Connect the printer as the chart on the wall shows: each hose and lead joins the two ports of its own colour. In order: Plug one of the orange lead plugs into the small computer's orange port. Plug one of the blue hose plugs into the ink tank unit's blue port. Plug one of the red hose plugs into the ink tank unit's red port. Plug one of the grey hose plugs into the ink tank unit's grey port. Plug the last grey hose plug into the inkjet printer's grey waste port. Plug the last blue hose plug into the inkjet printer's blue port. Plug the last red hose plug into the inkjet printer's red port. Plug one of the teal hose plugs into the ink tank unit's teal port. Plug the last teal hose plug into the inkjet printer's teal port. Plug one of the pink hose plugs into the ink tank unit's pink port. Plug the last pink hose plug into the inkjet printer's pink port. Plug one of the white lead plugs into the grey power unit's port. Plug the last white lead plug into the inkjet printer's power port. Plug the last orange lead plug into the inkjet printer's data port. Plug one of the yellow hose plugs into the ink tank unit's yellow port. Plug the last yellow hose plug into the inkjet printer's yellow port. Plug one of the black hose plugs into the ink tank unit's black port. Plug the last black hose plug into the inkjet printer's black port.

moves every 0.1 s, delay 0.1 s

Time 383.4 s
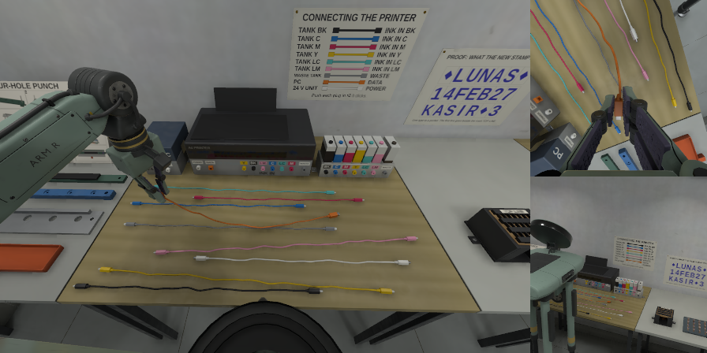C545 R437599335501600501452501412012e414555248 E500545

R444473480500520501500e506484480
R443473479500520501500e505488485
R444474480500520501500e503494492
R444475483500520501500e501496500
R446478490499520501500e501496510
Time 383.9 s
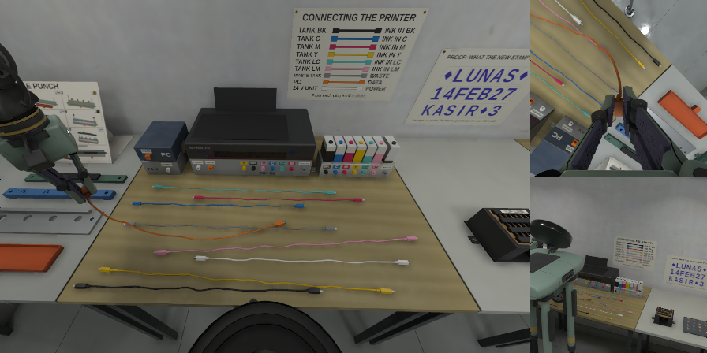C545 R403583323501600501421501439012e416550238 E500545

R464496515499519501500
R486516541500519502500
R503528555500518502500e497512545
R512532557500517501500e500513544
R516533557500516501500e502516547
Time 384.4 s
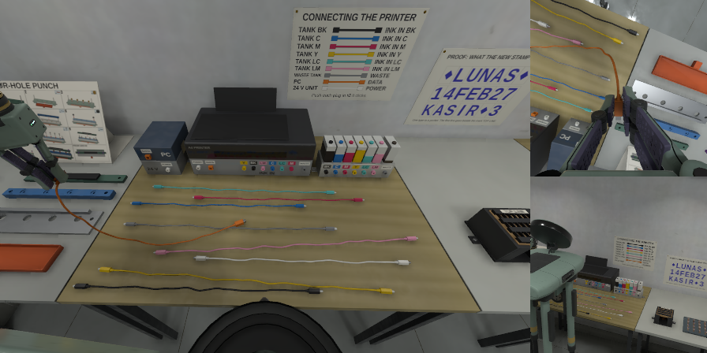C545 R388583334501600500404501471012e415552254 E500545

R517533558501515501500e505516546
R517533558501513501500e509515547
R516534555501511501500e512515548
R514537552501508501500e514519546
R511538548501505501500e516520543
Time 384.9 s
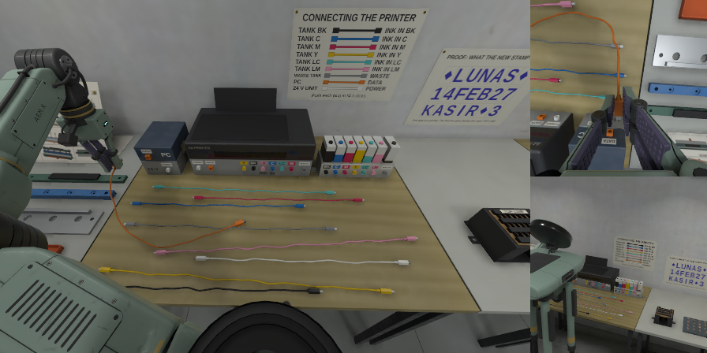C545 R395599362501600499400501495012e419560280 E500545

R508534536e514515532
R505527524
R502515511
hold
hold
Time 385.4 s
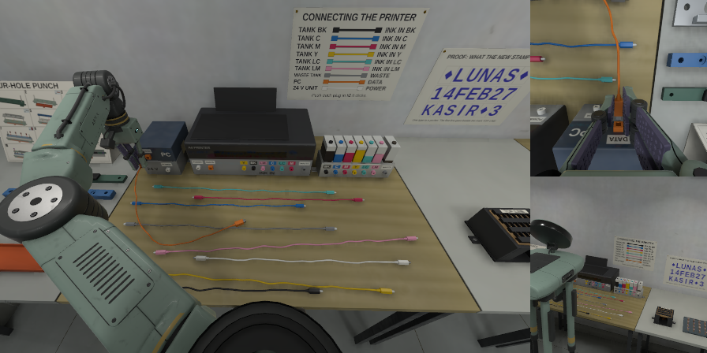C545 R399616381500600500400500502012e426567295 E500545

hold
R501501501
hold
hold
R501500501
hold
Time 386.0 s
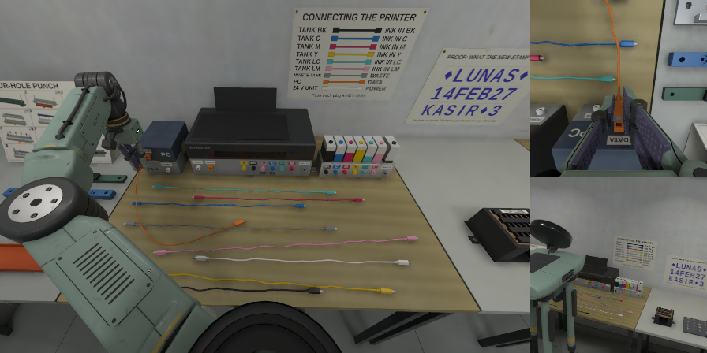C545 R400616381500600500400500502012e425567295 E500545

hold
hold
R500501504
R500501507500499500500
R500501508
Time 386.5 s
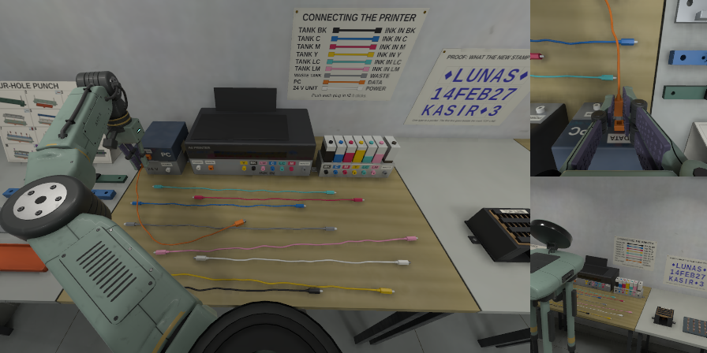C545 R400616382500600500400500501012e426568296 E500545

R500500507
R500500507
R500500508
R500500511
R500500513
